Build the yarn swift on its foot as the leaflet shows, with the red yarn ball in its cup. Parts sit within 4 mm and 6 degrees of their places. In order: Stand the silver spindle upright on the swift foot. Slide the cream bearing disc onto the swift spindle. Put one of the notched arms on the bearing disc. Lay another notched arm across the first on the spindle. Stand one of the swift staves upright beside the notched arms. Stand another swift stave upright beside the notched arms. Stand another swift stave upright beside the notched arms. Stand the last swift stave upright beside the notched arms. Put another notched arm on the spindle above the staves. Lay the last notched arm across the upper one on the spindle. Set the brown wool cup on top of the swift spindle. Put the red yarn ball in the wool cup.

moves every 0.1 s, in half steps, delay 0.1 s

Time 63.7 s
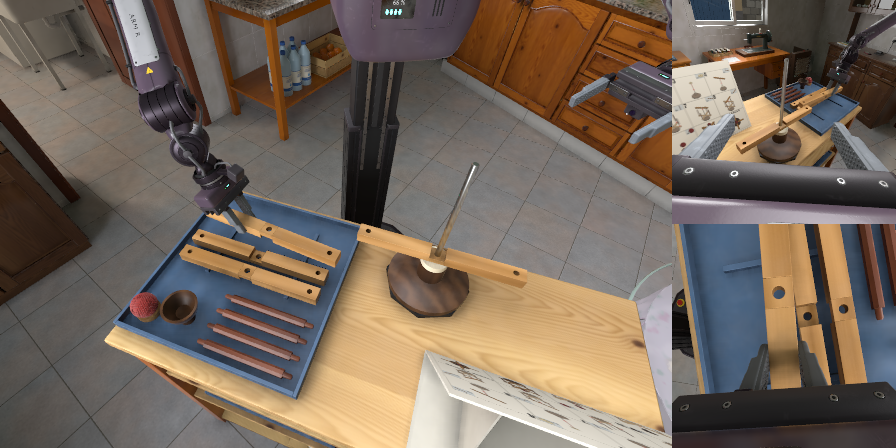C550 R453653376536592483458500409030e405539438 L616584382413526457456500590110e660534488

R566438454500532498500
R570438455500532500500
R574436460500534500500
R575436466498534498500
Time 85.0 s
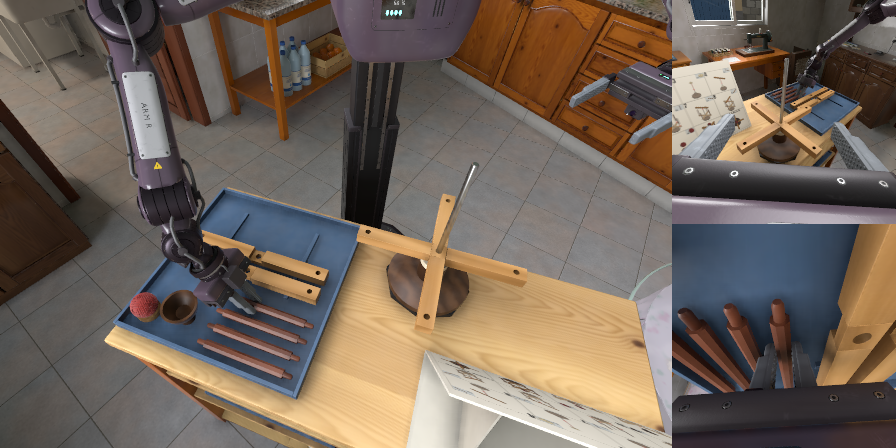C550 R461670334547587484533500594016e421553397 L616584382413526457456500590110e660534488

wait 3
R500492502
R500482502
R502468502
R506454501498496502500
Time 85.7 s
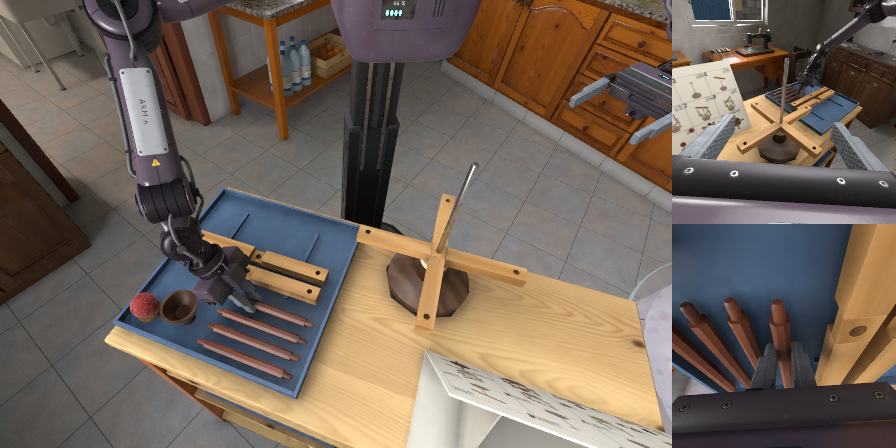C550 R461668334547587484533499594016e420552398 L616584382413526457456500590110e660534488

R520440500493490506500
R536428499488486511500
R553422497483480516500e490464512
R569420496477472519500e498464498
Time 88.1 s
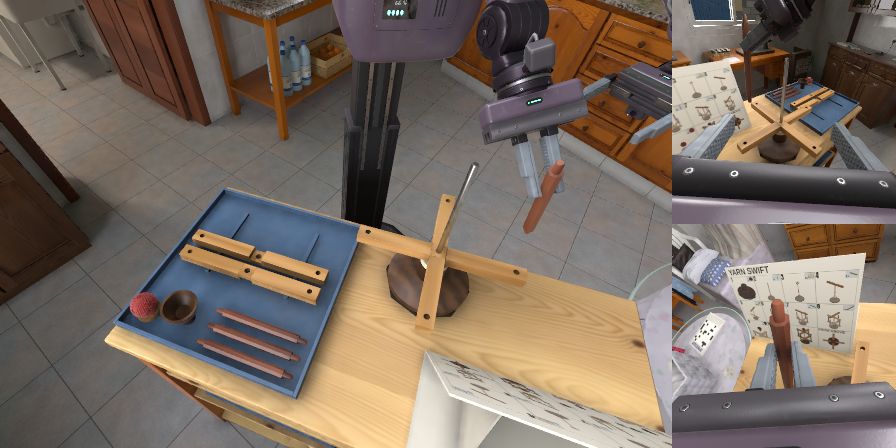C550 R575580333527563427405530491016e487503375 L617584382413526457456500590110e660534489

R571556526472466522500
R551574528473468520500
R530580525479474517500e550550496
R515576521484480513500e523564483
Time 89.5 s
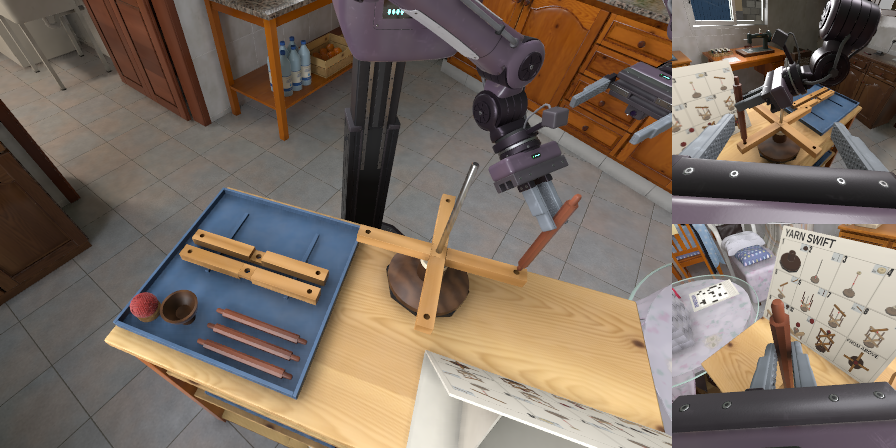C550 R592607341539551423411500455016e508524373 L617584382413526457456500590110e660533488

R494498501
hold
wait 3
R496500503
R496504503
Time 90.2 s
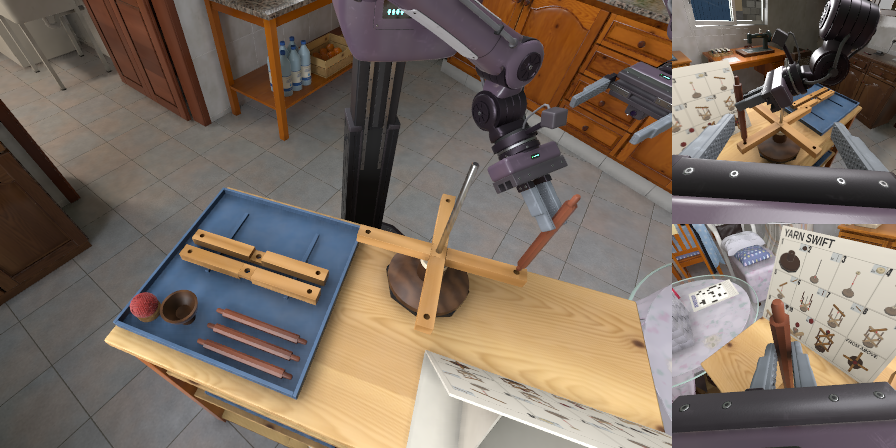C550 R592607341539551423411500455016e507523373 L617584382413526457456500590110e660533488

R498506502
R498506502
R496508501
R496508501
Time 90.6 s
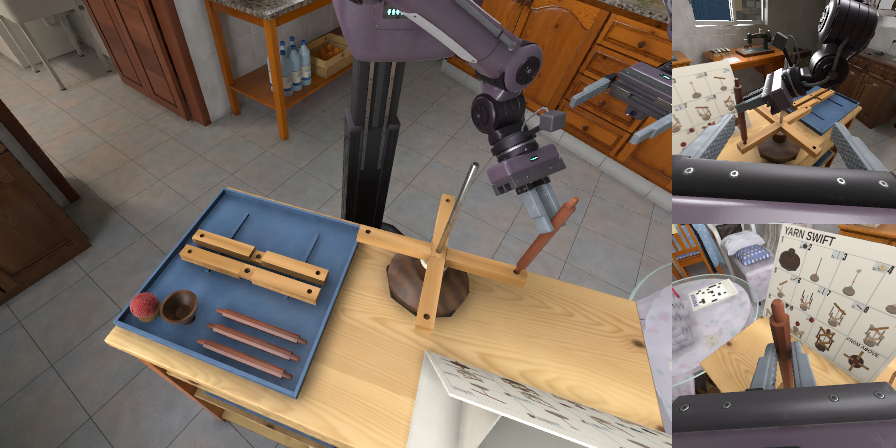C550 R592608341539551423411500455016e508524373 L617584382413526457456500590110e660533488

R498508502e499518496
R499508504e497522495
R496508503e494522493
R496508503e497518495
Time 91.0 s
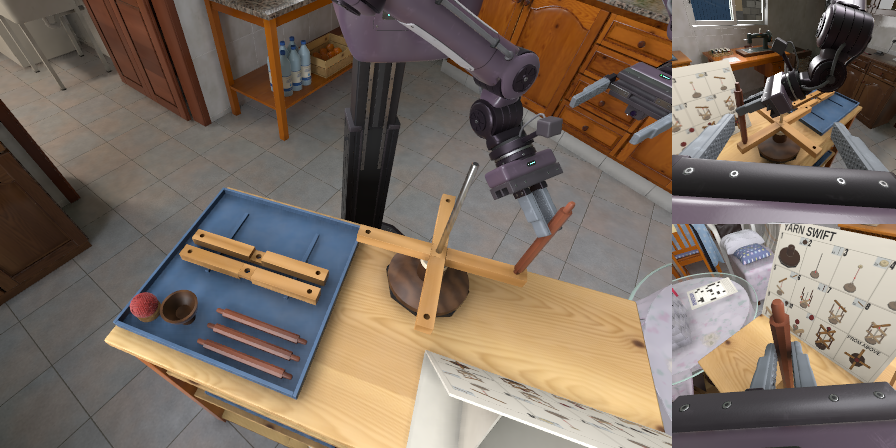C550 R592611341539551423411500455016e507527372 L617584382413526457456500590110e660534489

R496510503e504510499
R496506503
R498504502
hold
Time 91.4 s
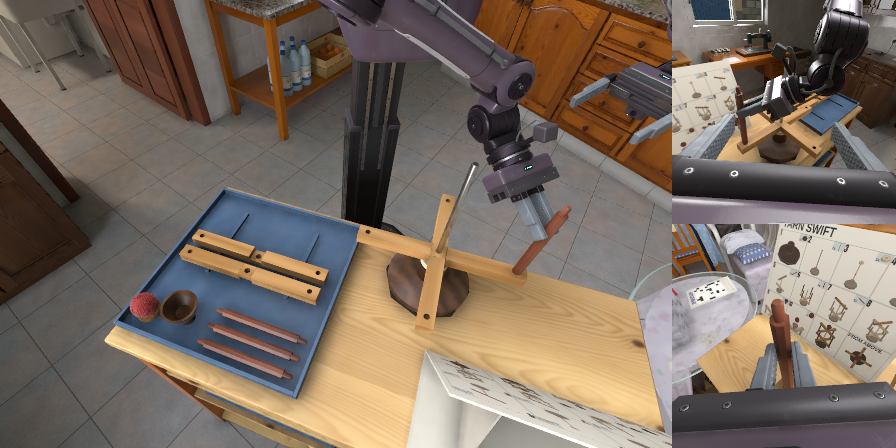C550 R592613341539551423411500455016e507530371 L617584382413526457456500590110e660534489

hold
hold
R496498503500500500511
hold
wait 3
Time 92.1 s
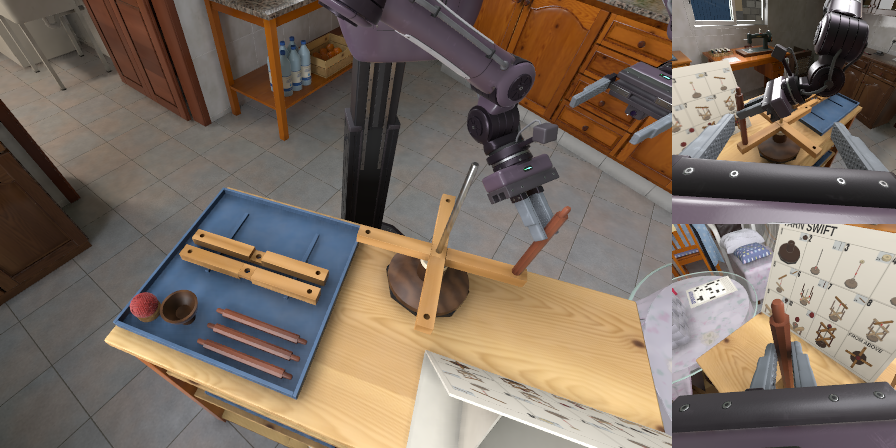C550 R592613341539551423411500455021e507530371 L617584382413526457456500590110e660534489

hold
hold
hold
hold
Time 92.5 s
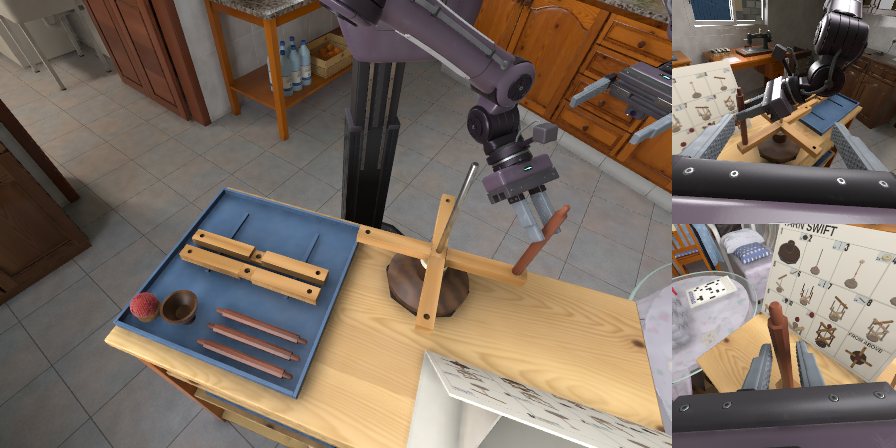C550 R592613341539551423411500455027e507530371 L617584382413526457456500590110e660534489

hold
hold
hold
R495498507
R491498516
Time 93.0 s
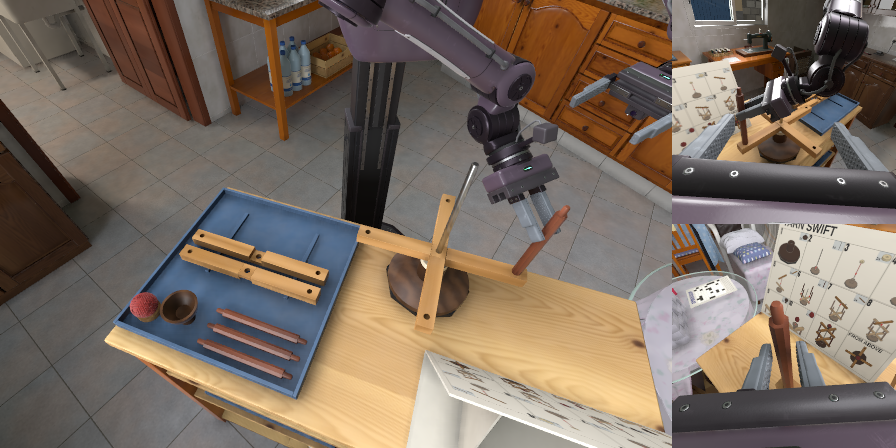C550 R592613341539551423411500455027e507530371 L617584382413526457456500590110e660534488

R484498530500502498500
R476496542502504498500
R463492559507510494500
R451488569514516489500e486546493
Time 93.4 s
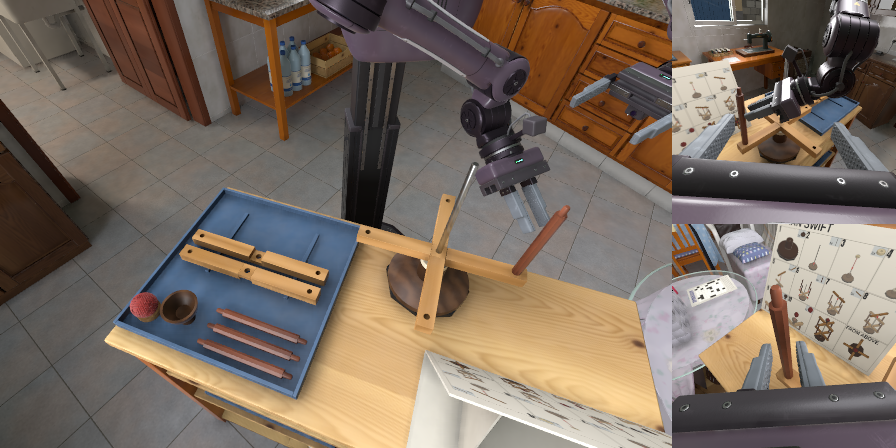C550 R589613346538551423410501456027e506532371 L617584382413526457456500590110e660534489

R442490565517522484500e504524501
R436490556521526481500e536454515
R422496547522530479500e535408523
R397504535528538476500e499422513
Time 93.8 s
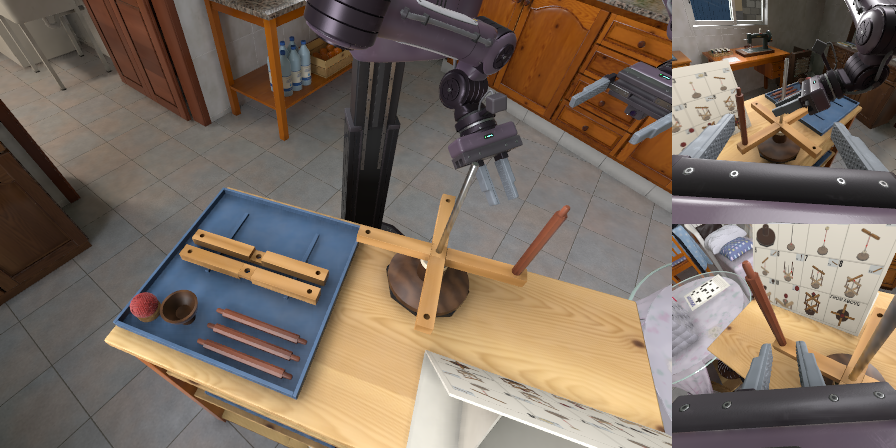C550 R577611360534557425406517471027e506533371 L616584382413526457456500590110e660534488

R380514523531542473500e454454493
R370526504533544473500
R372534492533542473500
R378536482533540473500
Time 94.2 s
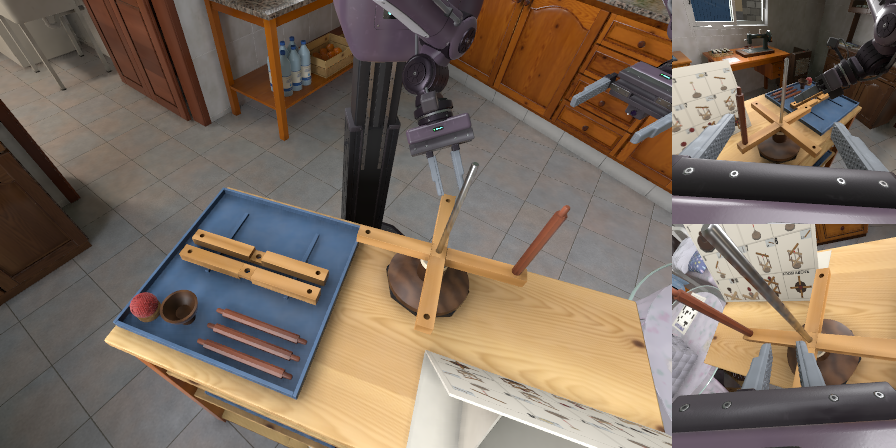C550 R553614365525568431408539505027e497522370 L617584383413525457456500590110e660534488

R388536480532538475500
R396536479530536476500e317512534
R399536478530536476500e323510561
R399536474529536474500e331518584
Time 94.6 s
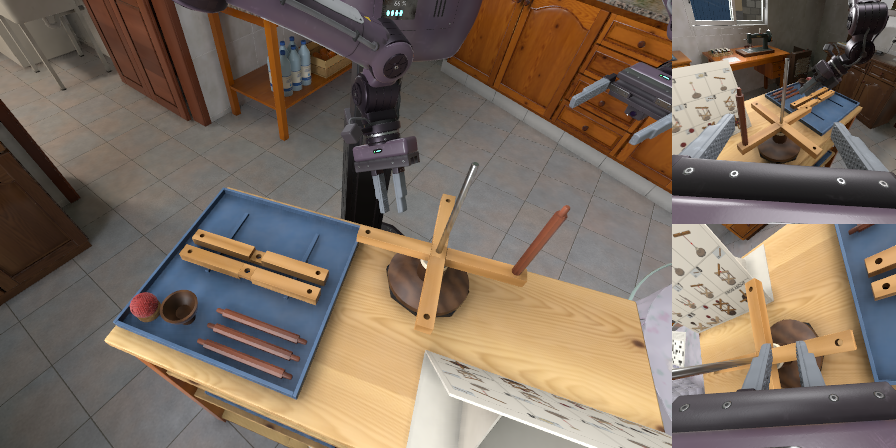C550 R525624359520580443427551546027e448526375 L616584382413526457456500590110e660534489

R397538468529538474500e351528600
R396540460531538471500e372550610
R393544459533538471500e396564611
R389544457533540471500e428558596 Le501504496
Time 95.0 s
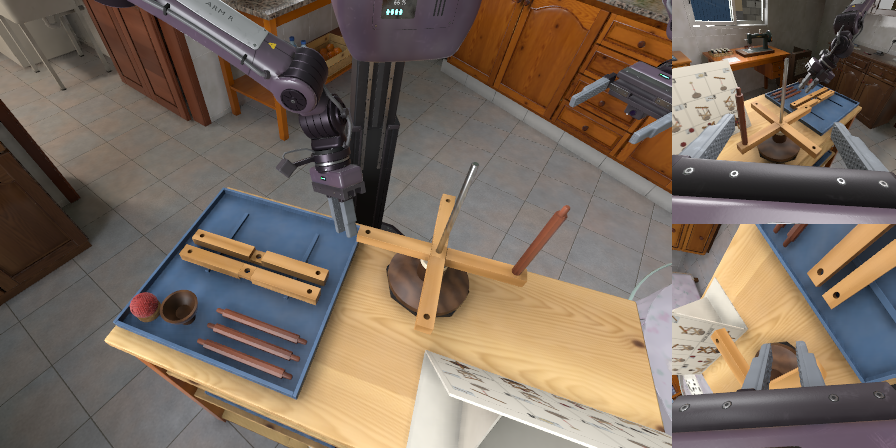C550 R506631352522587455451550572027e424533392 L617584382413526457456500590110e660533488

R391544457533542471500
R395544456533542471500
R399544455533540473500
R401542453533540473500
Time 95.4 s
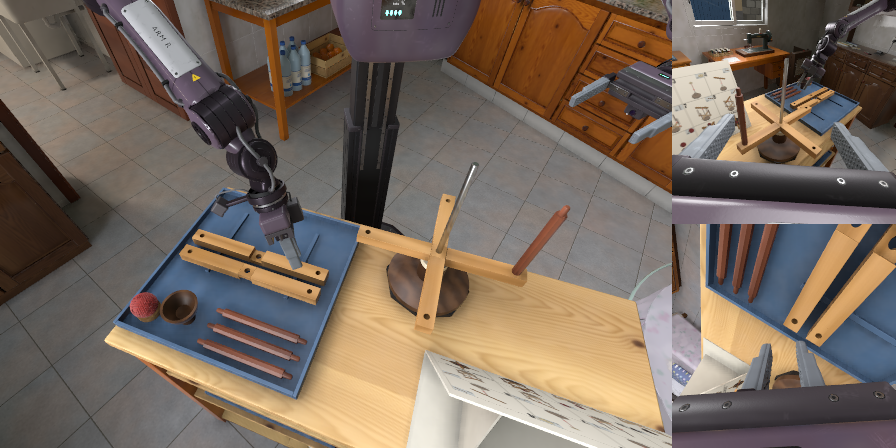C550 R482642342531590470488535593027e413541408 L616584382413526457456500590110e660534488

R402542453531540471500
R414538459528536476500
R430528465523528481500
R450518474515520485500
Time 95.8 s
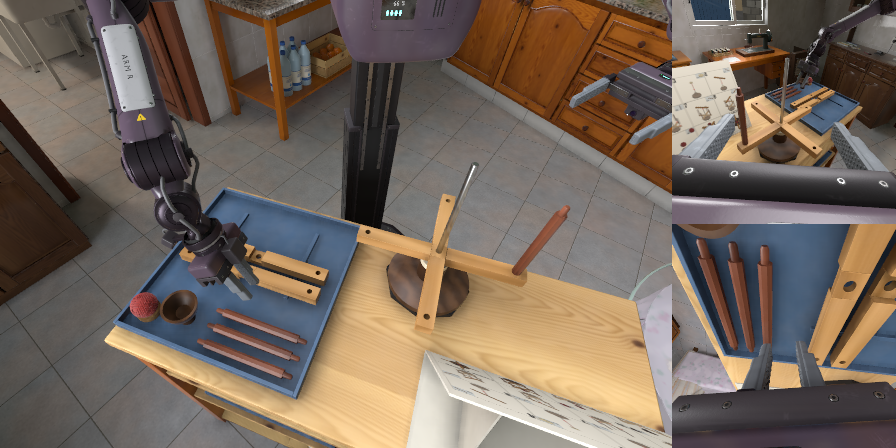C550 R461651332542589481521510597027e415544404 L616584382413526457456500590110e660534488

R469512486510514490500
R485506495505508497500
hold
hold
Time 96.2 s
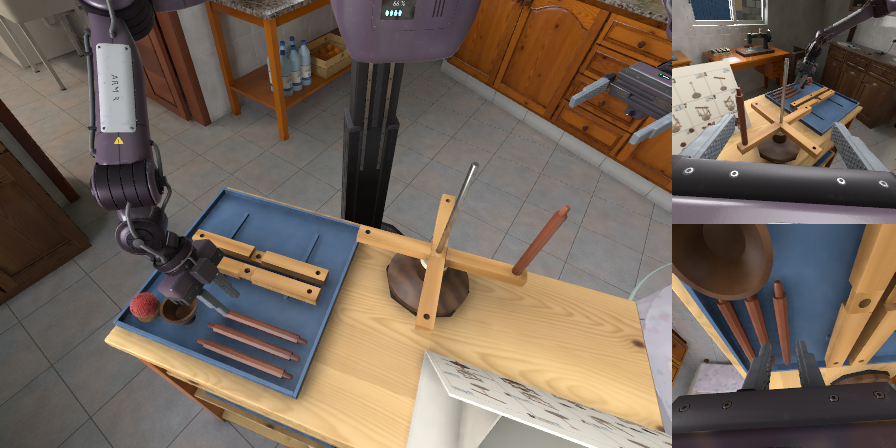C550 R453655327548587484533499595027e418547400 L616584382413526457456500590110e660534488

hold
hold
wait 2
R502498502
hold
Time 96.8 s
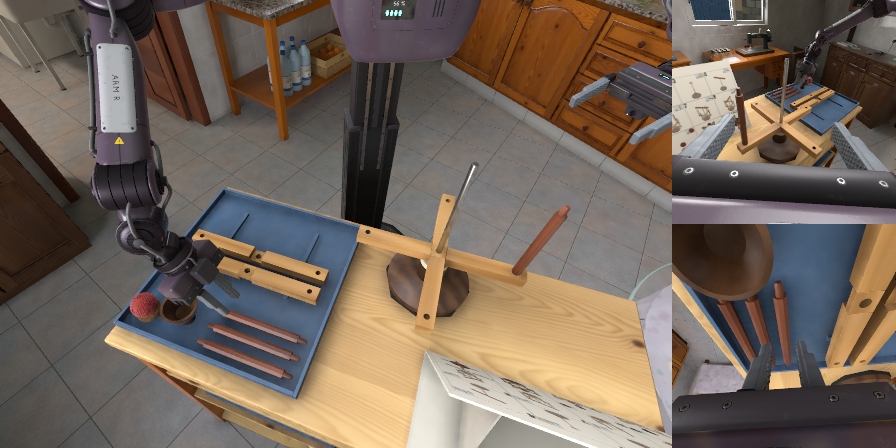C550 R453655327547587484533499595027e418547400 L616584382413526457456500590110e660534488

hold
hold
R508512498500500500497
R518526496e517510474
R524544495
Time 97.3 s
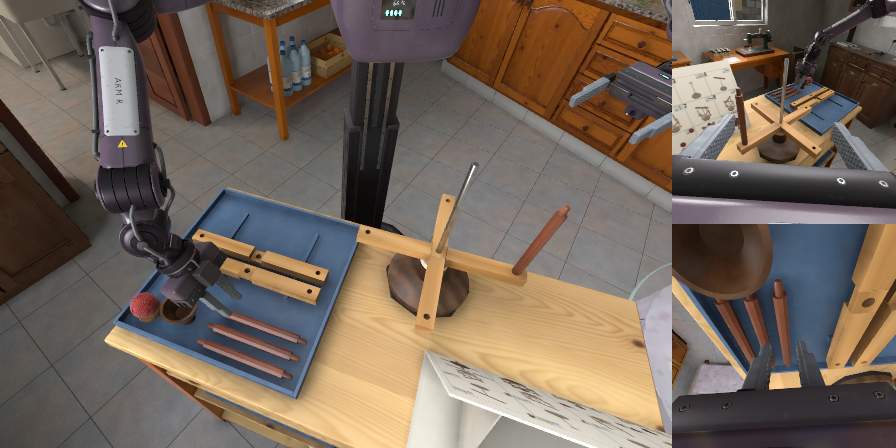C550 R455658327547587485533499595026e419548398 L616584382413526457456500590110e660534488

R523552493
R514550497
R504538501
R500522502
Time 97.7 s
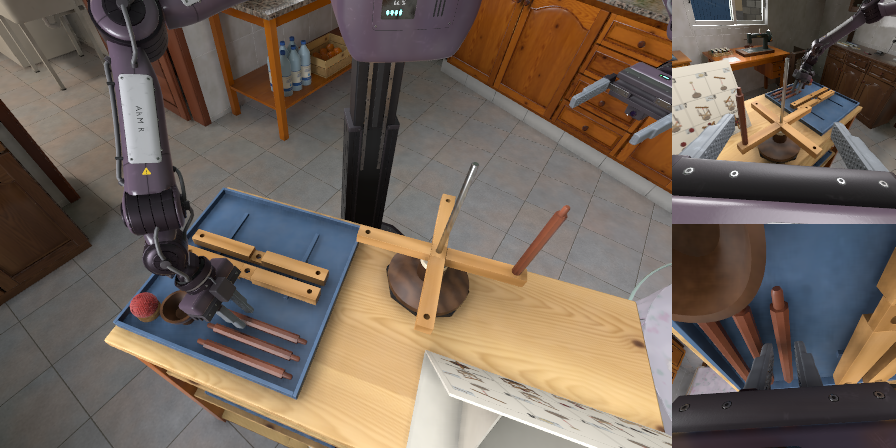C550 R458668325547587485532499595024e423553394 L617584382413526457456500590110e660533488

R498512502
hold
hold
hold
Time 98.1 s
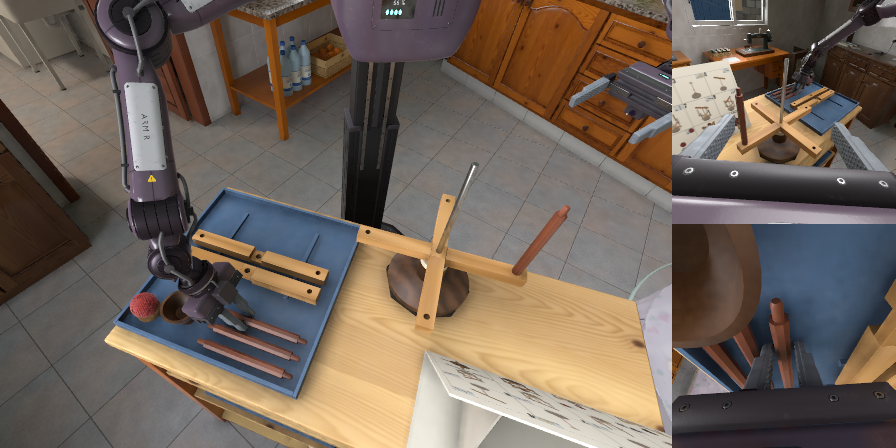C550 R458670325547587484533499595024e425555393 L616584382413526457456500590110e660533488

R498498502500500500476
hold
hold
R500498502
hold
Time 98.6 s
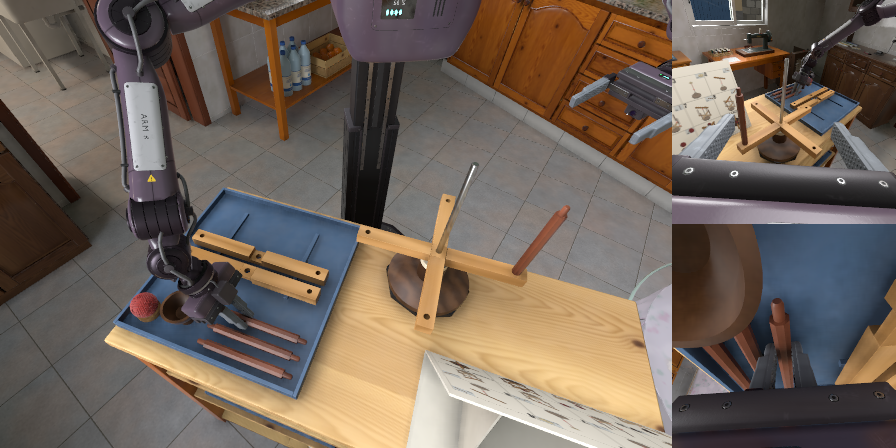C550 R458670325547587484533499595016e425555393 L616584382413526457456500590110e660533488

hold
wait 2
R500492502
R500482502
R500468502498498500500
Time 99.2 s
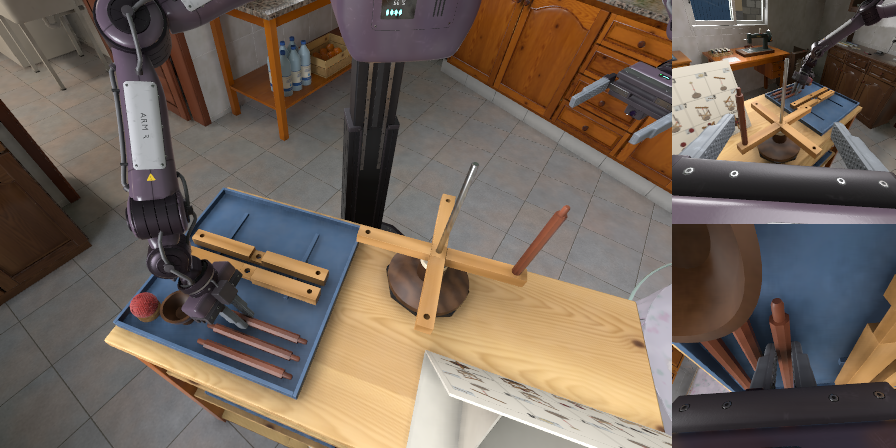C550 R458669325547587484533499595016e424555393 L616584382413526457456500590110e660533488

R504458501496496501500
R513448501491490504500
R524442499483482508500
R536444497476472513500
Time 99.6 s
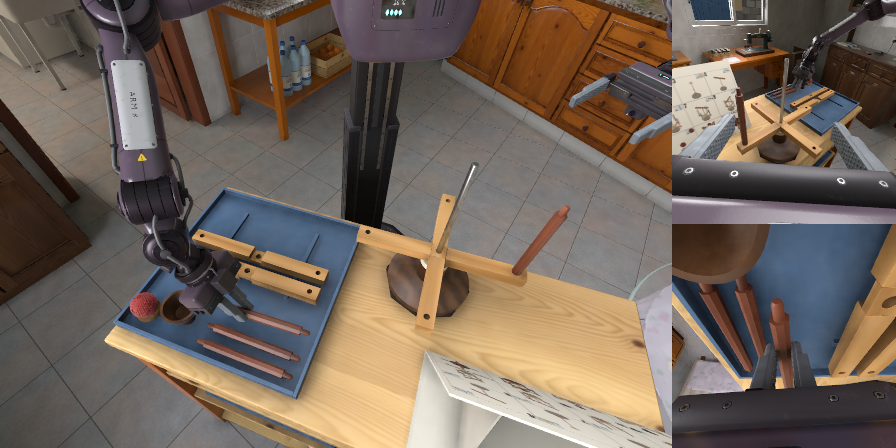C550 R460659325546587482527506596016e421550396 L616584382413526457456500590110e660533488

R546448495471466516500e491472508
R552450493465462519500e493472507
R556450495461458520500e493478507
R558452494461456520500
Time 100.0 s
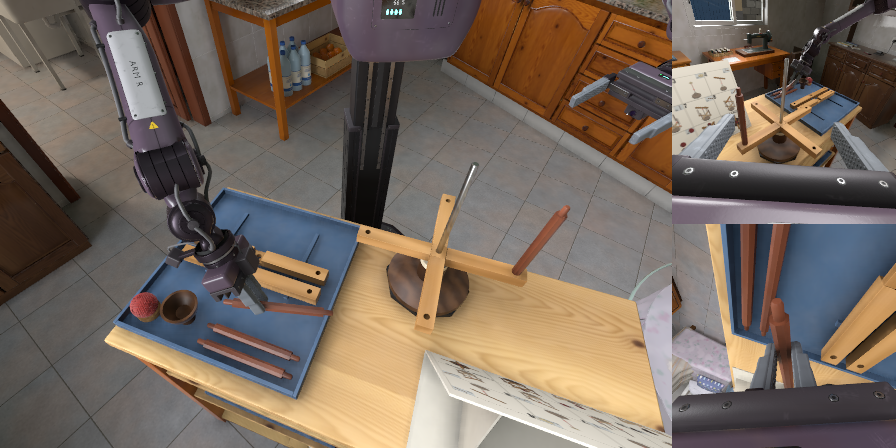C550 R471648324540587472498531595016e418543399 L616584382413526457456500590110e660533488

R560452494461456520500e498498502
R560452494461456520500
R558452494461458520500
R560450492461458520500
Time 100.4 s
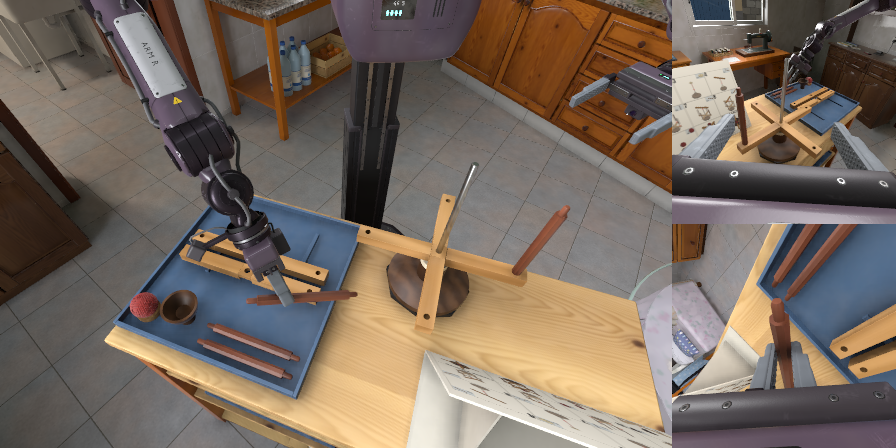C550 R484637322538583460461554575016e417541401 L616584382413526457456500590110e660534488

R562450493461456520500
R562452493461456520500
R562452493459456521500
R562452495459456521500
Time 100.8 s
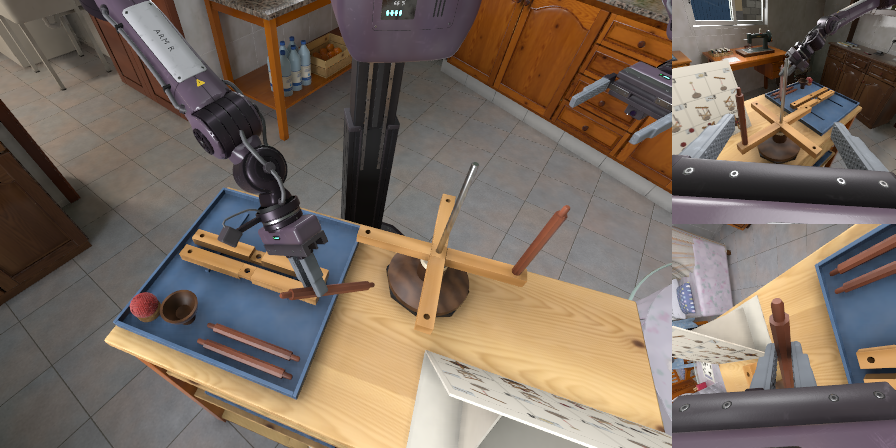C550 R498627320540576449432562538016e418539400 L617584382413526457456500590110e660534488

R564452495461458520500e518484476
R565454497461456520500e519484474
R565456497462456522500
R567456496461456520500
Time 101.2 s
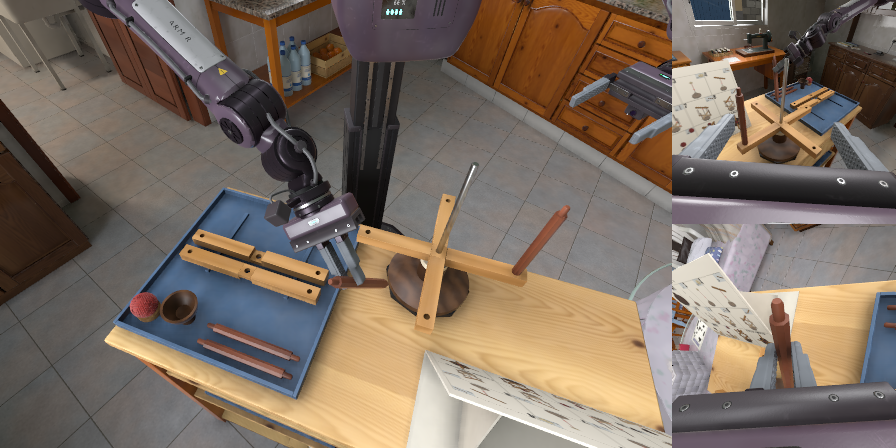C550 R515615319548565441415552489016e422536394 L617584382413526457456500590110e660533488

R567456496461456520500
R567458498461456520500
R569460498459458521500
R567466498461458520500
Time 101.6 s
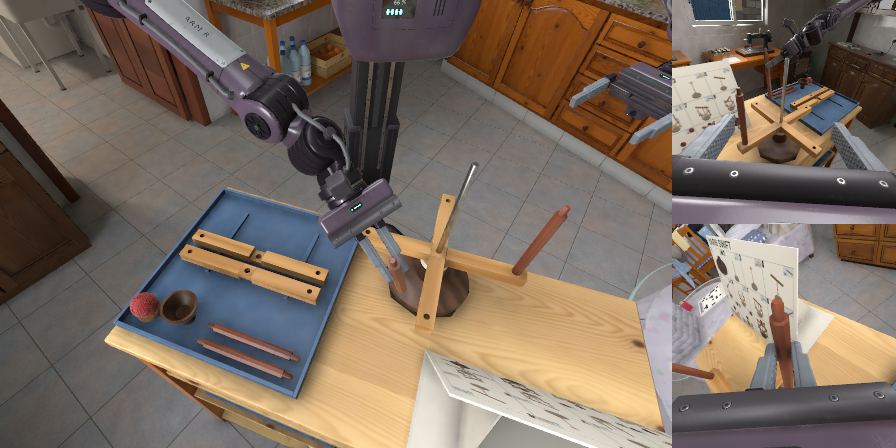C550 R528607318557557441418532452016e425535390 L617584382413526457456500590110e660533488

R563474499465460519500e531502471
R553488499470466514500
R541502500478476511500
R525510503485484507500
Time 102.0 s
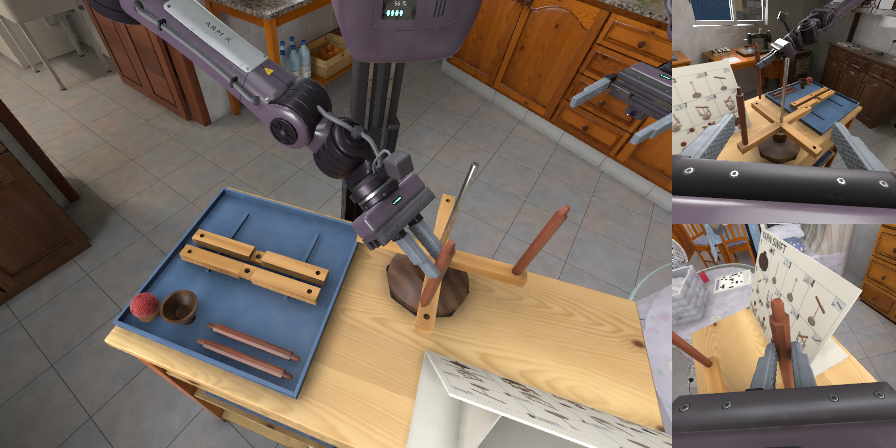C550 R542603317566551444433506426016e432534384 L617584382413526457456500590110e660534488

R511516504493492504500
R503514504496496501500
R498510502
hold
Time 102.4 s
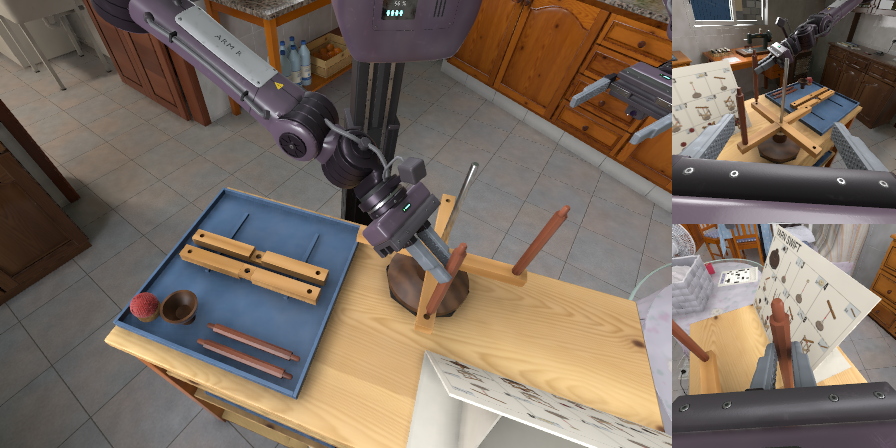C550 R545607317568550446437500422016e435536381 L617584382413526457456500590110e660534489

hold
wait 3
R494498501
hold
R496498503
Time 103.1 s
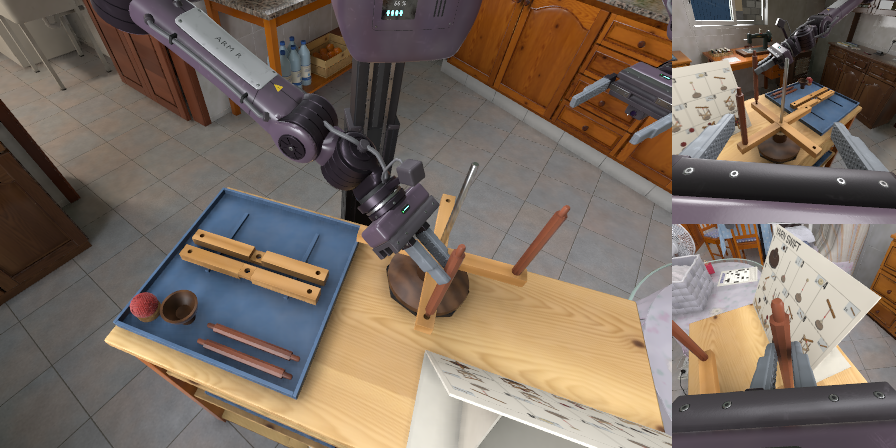C550 R545607317568550446437500422016e435536381 L617584382413526457456500590110e660534489

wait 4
R498500502
R498504502
R496508501
R496510501
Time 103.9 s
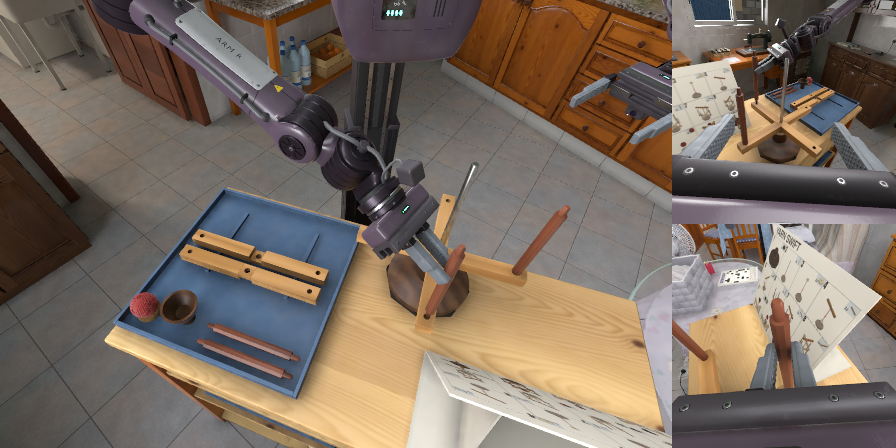C550 R545607317568549446437500422016e435536381 L617584382413526457456500590110e660534488

R498510502
R498508502
R496508503
R496510503
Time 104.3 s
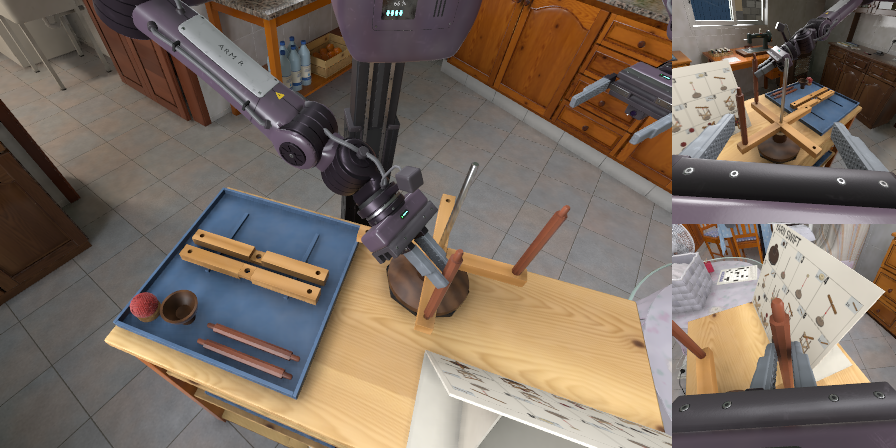C550 R545610317568550446437500422016e436538380 L617584382413526457456500590110e660534488

R496510503
R496508503
R498508502
R498506502
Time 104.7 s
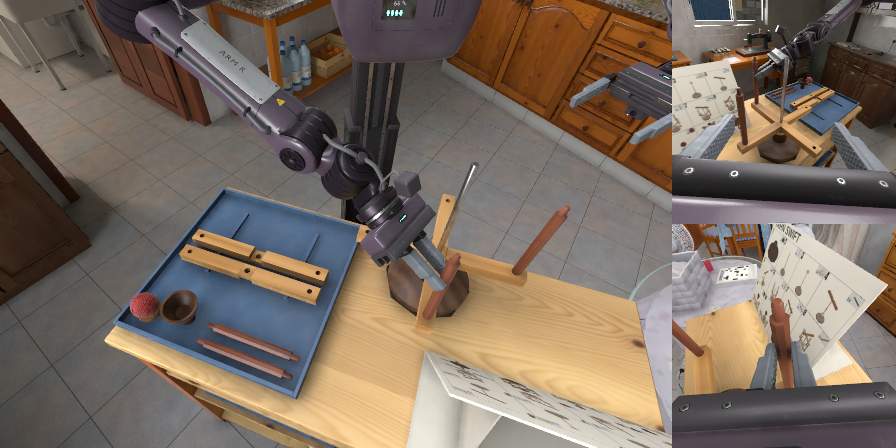C550 R545612317568550446437500422016e436539380 L617584382413526457456500590110e660534489

hold
R496500503
hold
hold
R498498500500500502511
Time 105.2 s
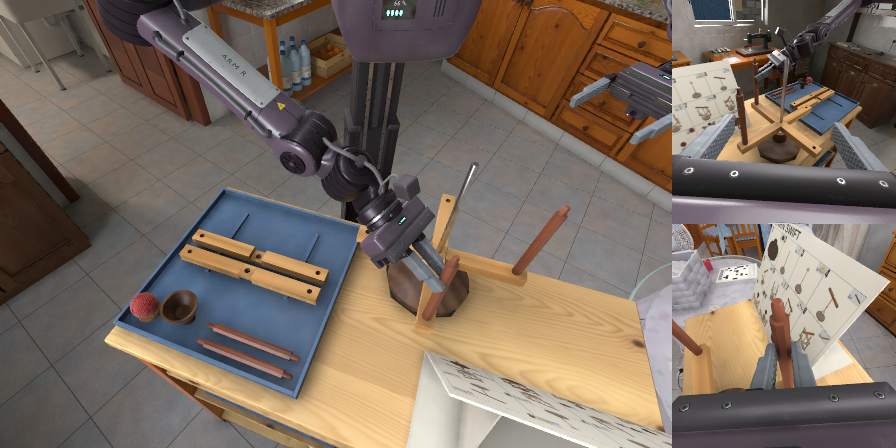C550 R545613317568549446437500422016e437539380 L617584382413526457456500590110e660534489

hold
hold
hold
hold
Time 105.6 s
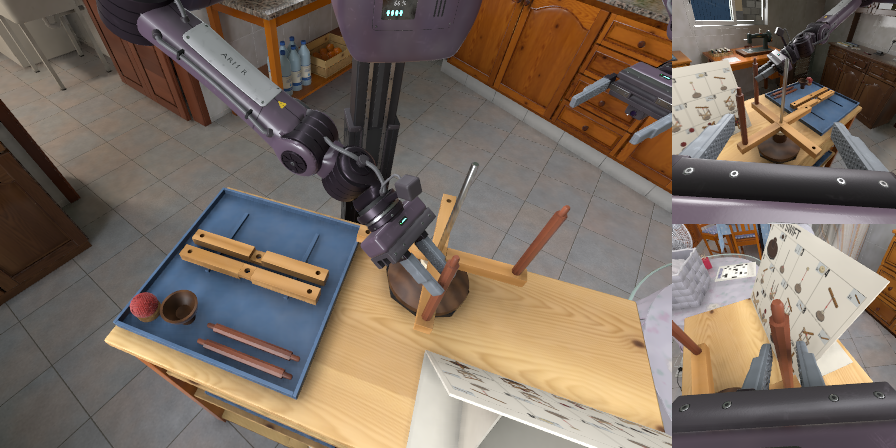C550 R545613317567550446437500422027e437539380 L617584382413526457456500590110e660534489

hold
hold
hold
hold
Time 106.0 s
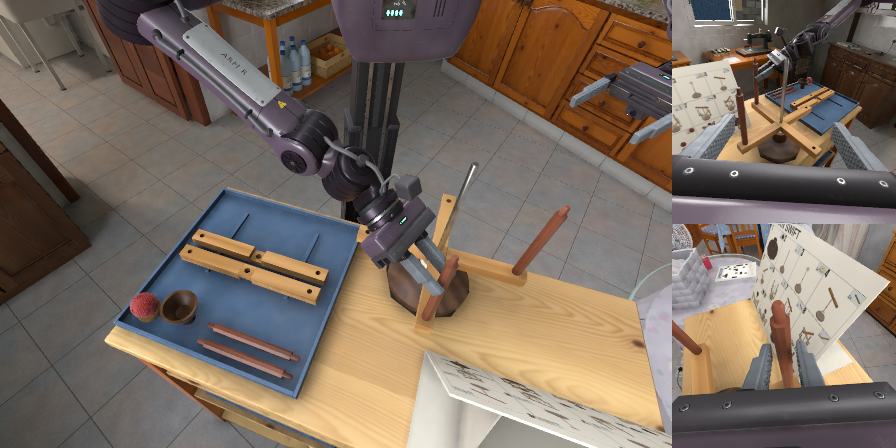C550 R545613317567550446437500422027e437539380 L617584382413526457456500590110e660534489

hold
hold
R491500508
R484500513
R473498518504504497500
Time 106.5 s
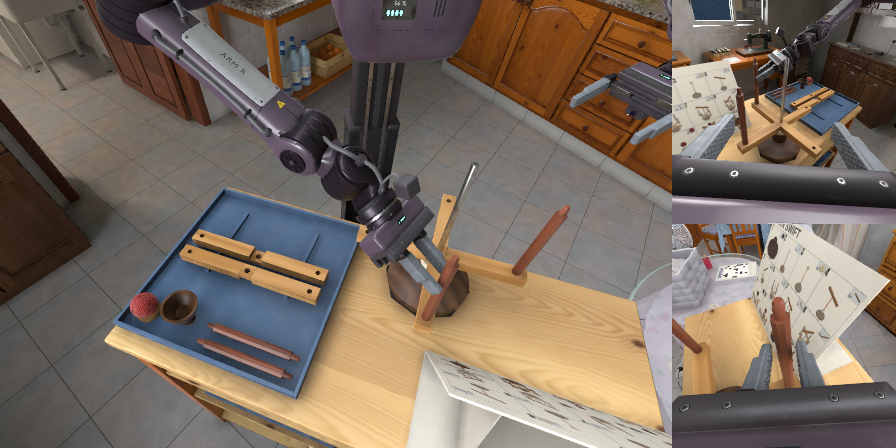C550 R544613318567550446437500422027e436539380 L617584382413526457456500590110e660534489

R461500518507508494500e465516530
R449504519513514491500
R438508515520524488500
R430512506529532484500
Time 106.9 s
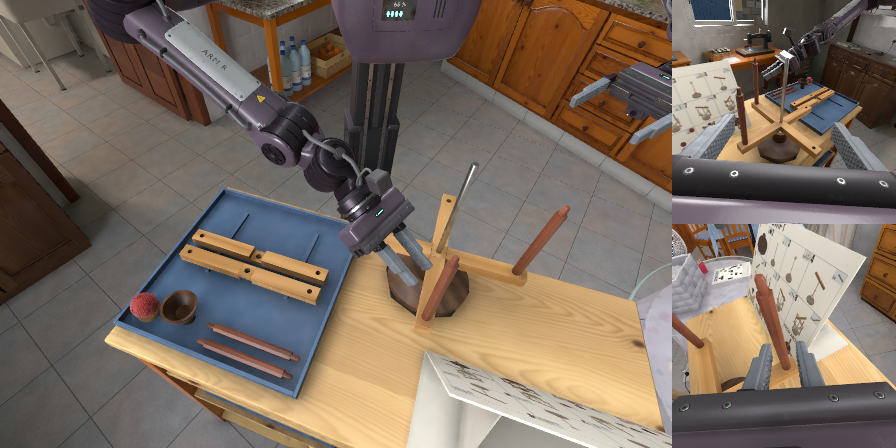C550 R535614321565551444431509428027e429541386 L617584382413526457456500590110e660534489

R427518501535540481500
R426522497539544480500
R426526497541544479500
R428528496540546477500e482496522
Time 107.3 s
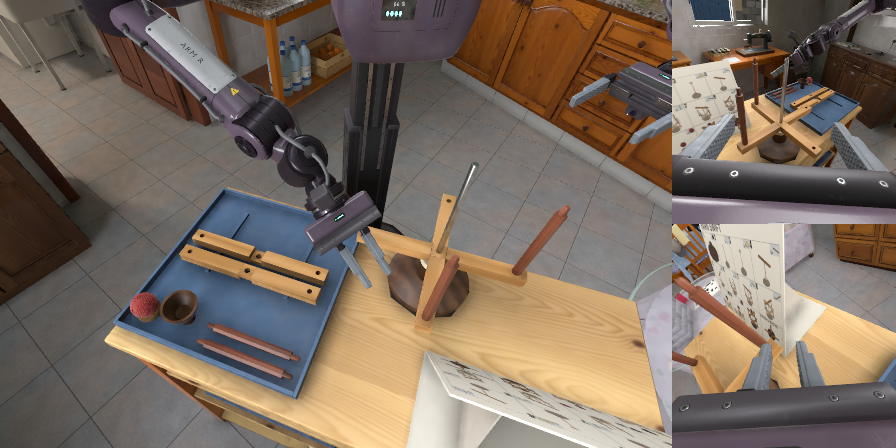C550 R519618321555559440416537459027e421543395 L617584382413526457456500590110e660534489

R428530496540546477500
R428532496540546477500
R429534500540544477500
R429532500541544479500
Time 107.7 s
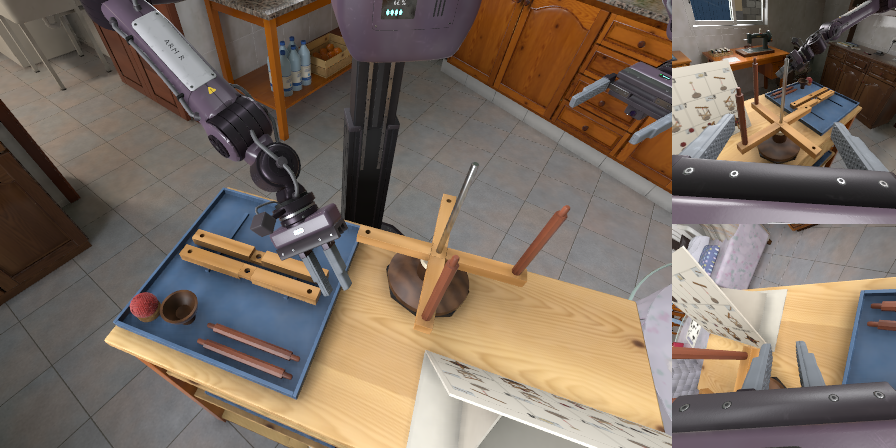C550 R501627320544569443420559510027e417543401 L617584382413526457456500590110e660534488

R431532500541546479500
R433534500538546478500
R433536500540546477500
R433534500540546477500
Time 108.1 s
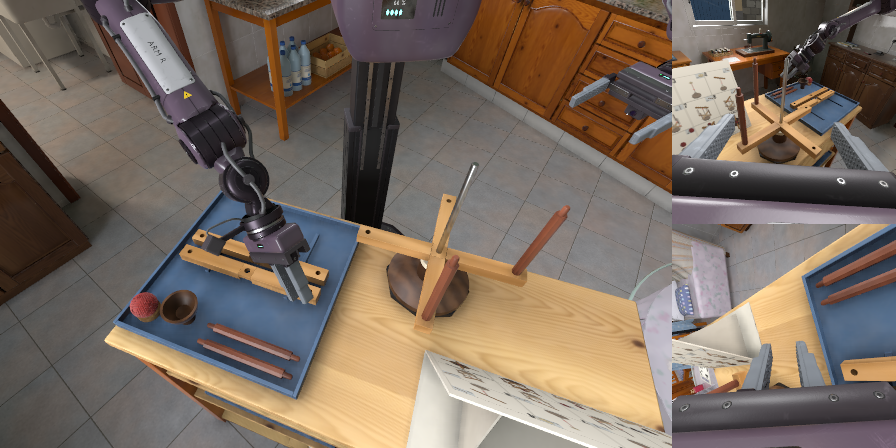C550 R487634320539578451438562549027e415544403 L616584382413526457456500590110e660534488

R433534502541544479500
R433534504541544479500e505500493
R437534503540544477500e508502488
R437534501540546477500e511506483
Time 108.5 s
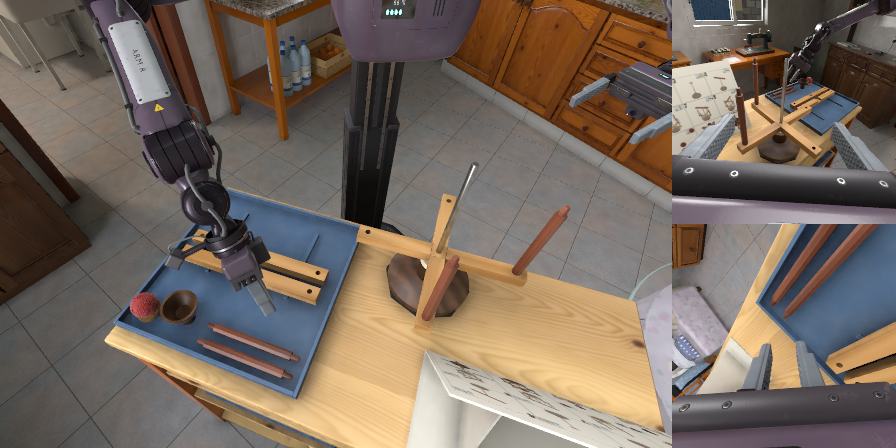C550 R473642319538585464471548583027e416544403 L616584382413526457456500590110e660533488

R437534501539546480500
R437532501539544480500
R439532502539542480500
R447528503533538481500
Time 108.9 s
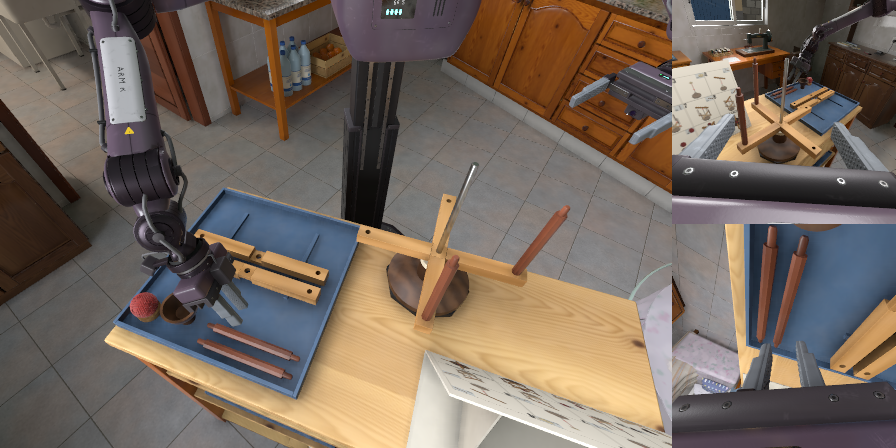C550 R459649319542588477509521597027e418547400 L616584382413526457456500590110e660533488

R458522503527532484500
R470516502520522490500
R484508501511512494500
R493502504
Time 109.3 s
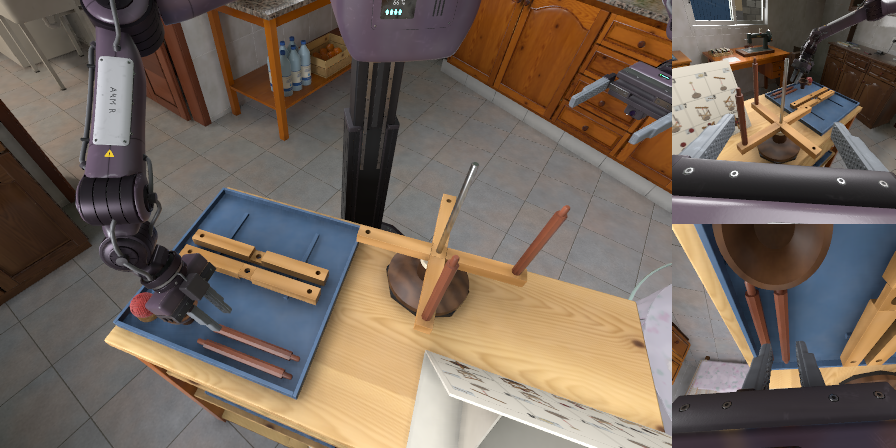C550 R450654319547587484531501595027e421551396 L616584382413526457456500590110e660533488

R498498502500502500500
hold
hold
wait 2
R502500502
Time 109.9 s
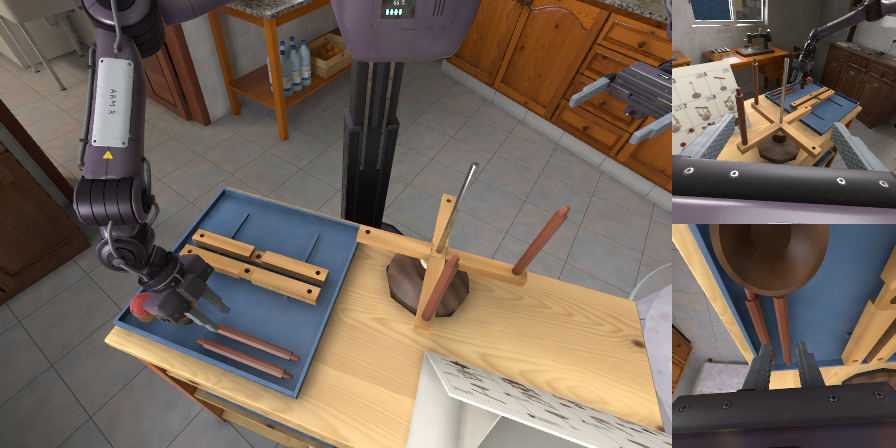C550 R450654319548586484533500594027e422551396 L616584382413526457456500590110e660533488

hold
hold
hold
R508512500500500500497
R518528496
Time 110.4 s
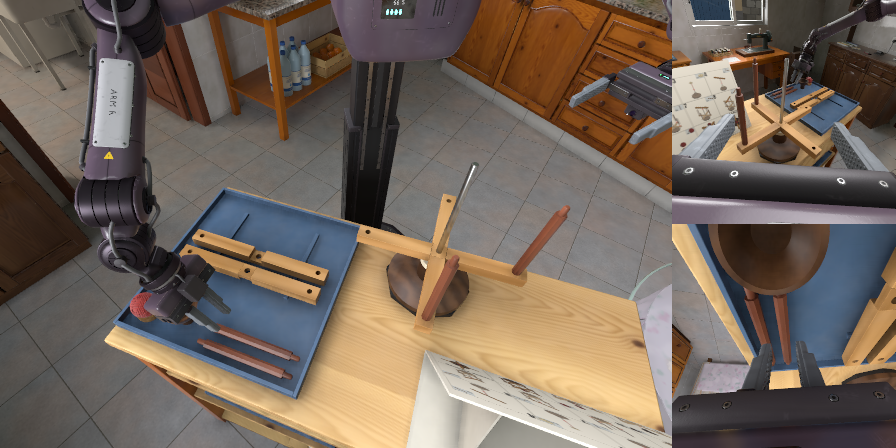C550 R451656319548586484533500594027e422552395 L616584382413526457456500590110e660533488

R523542493
R523552493
R514550497
R504538501
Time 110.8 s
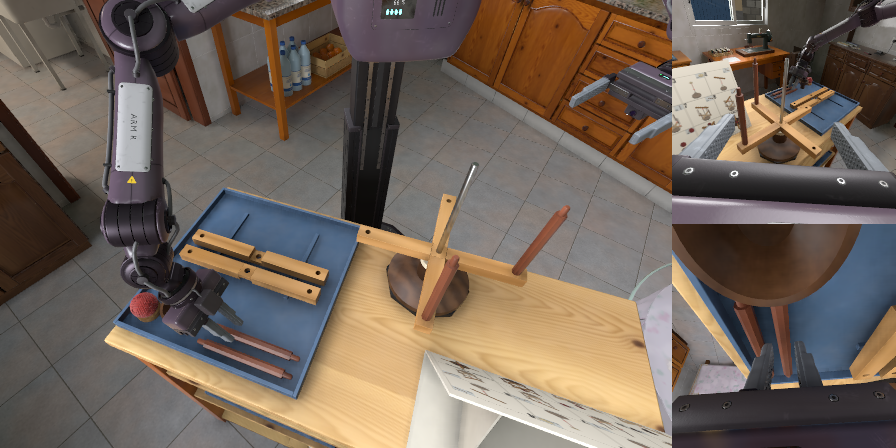C550 R455665317548586484532499595024e427557391 L616584382413526457456500590110e660533488

R500522502
R499512504
hold
R500500502
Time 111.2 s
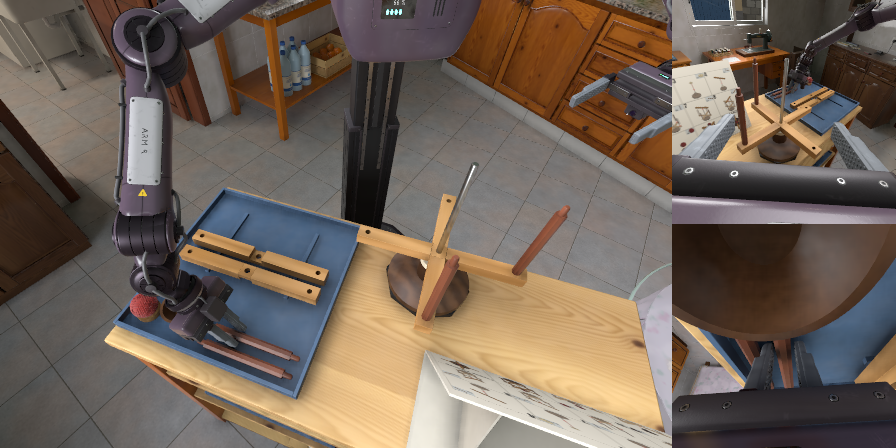C550 R455670317548586484533500594024e430561390 L616584382413526457456500590110e660533488

hold
hold
R498498502500500500476
hold
hold
